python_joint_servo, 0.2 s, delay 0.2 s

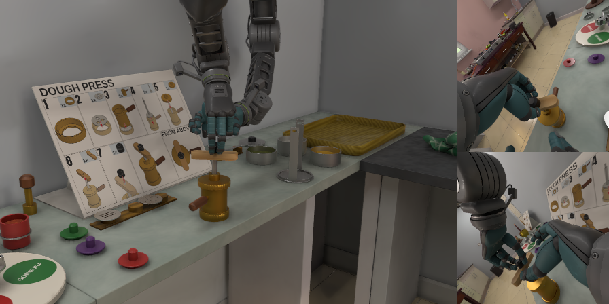R joints -16 26 -61 96 57 33 25, 246 76 944, 26 94 -21, 96 -25 11, 72, tips 15 3 125, 23 90 126, 7 90 125, -10 40 66. L joints 69 21 -125 114 59 -99 -167, 271 153 925, 0 1 -100, -8 -100 -1, 25, tips 15 -26 124, 24 -65 125, 6 -67 125, -10 -43 55. Torso joints 555. Base. Camera 530 1165 1215, -27 -92 -28, -96 28 1
right.servo_j([-0.285, 0.452, -1.070, 1.673, 1.002, 0.572, 0.437])
right.gripper.move(0.072)
right.move_thumb(0.015, 0.003, 0.125)
right.move_index(0.023, 0.090, 0.126)
right.move_middle(0.007, 0.090, 0.125)
right.move_ring(-0.010, 0.040, 0.066)
left.servo_j([1.196, 0.371, -2.189, 1.982, 1.026, -1.735, -2.911])
left.gripper.move(0.025)
left.move_thumb(0.015, -0.026, 0.124)
left.move_index(0.024, -0.065, 0.125)
left.move_middle(0.006, -0.067, 0.125)
left.move_ring(-0.010, -0.043, 0.055)
torso.move(0.555)
base.move(0.000, 0.000, 0.000)

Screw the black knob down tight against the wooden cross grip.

left.servo_j([1.159, 0.405, -2.105, 1.936, 1.128, -1.743, -2.799])
left.gripper.move(0.030)
left.move_thumb(0.015, -0.025, 0.124)
left.move_index(0.024, -0.068, 0.126)
left.move_middle(0.006, -0.069, 0.126)
left.move_ring(-0.010, -0.041, 0.065)
